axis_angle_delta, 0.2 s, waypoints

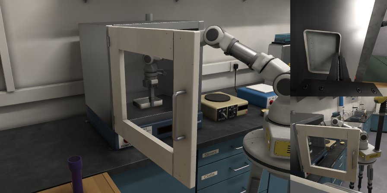R 627 -203 163, -1 0 -100, -71 71 1, 2. Camera 238 1098 624, 30 -91 -30, -95 -30 -3

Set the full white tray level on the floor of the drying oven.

position: 0.1 0.0 -0.6; rotation: -0.62 -0.78 -0.14 0.4; gripper: 0.0
